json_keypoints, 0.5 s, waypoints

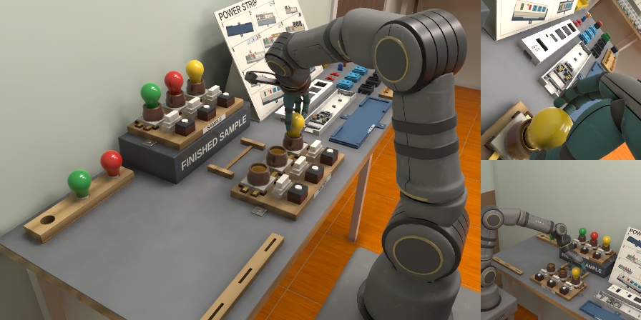R 400 -274 97, 0 1 -100, 7 -100 -1, 53, tips 13 7 104, 20 72 105, 5 72 105. Base. Camera 26 560 578, 44 -71 -54, -85 -53 0
{"arm": {"points": [400.3, -274.9, 216.6, 397.6, -237.5, 96.8, 402.8, -310.4, 96.3], "thumb": [12.7, 6.6, 104.2], "index": [20.2, 72.1, 105.3], "middle": [5.0, 72.3, 105.4]}, "base": [0.0, 0.0, 0.000]}

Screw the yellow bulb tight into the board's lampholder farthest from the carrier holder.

{"arm": {"points": [399.5, -273.1, 217.5, 369.5, -252.5, 97.4, 430.4, -293.1, 97.5], "thumb": [12.7, 5.8, 104.2], "index": [20.2, 72.3, 105.3], "middle": [5.0, 73.1, 105.4]}, "base": [0.1, 0.2, 0.000]}
